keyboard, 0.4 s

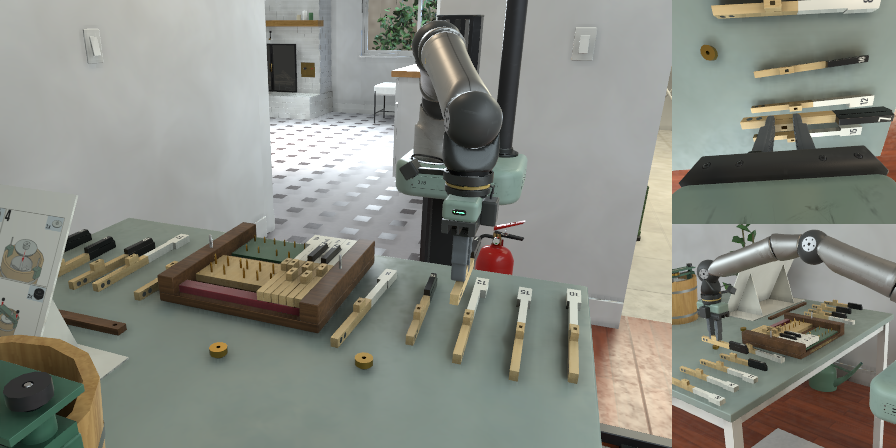R 188 347 752, 0 100 0, 38 0 93, 25. Base. Camera 464, 0 34 94, 100 0 0

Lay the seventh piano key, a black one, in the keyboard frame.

> a87 r4 w34 x12
